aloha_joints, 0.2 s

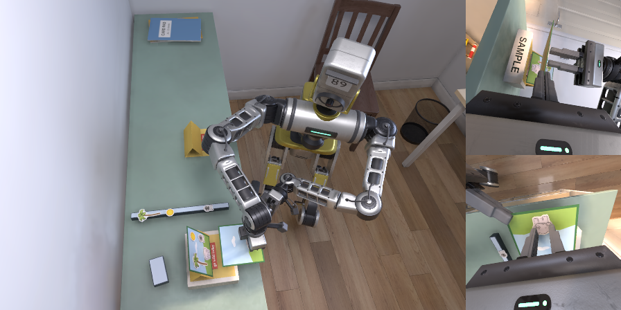R joints 110 30 -105 73 -72 90 -74, 534 -178 121, 0 1 -100, 91 42 0, 23. L joints 79 -2 -108 103 -17 -83 14, 459 -167 99, 90 -43 0, 0 0 100, 0. Torso joints 305. Base. Camera 892 -221 1142, -55 -7 -83, -21 98 6
[1.374, -0.036, -1.878, 1.792, -0.294, -1.449, 0.241, 0.00, 1.912, 0.520, -1.837, 1.271, -1.255, 1.570, -1.292, 0.20, 0.305, 0.000, 0.000, 0.000]

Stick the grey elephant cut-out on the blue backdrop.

[1.374, -0.035, -1.878, 1.792, -0.295, -1.449, 0.241, 0.00, 1.912, 0.520, -1.838, 1.272, -1.255, 1.570, -1.292, 0.06, 0.305, 0.000, 0.000, 0.000]
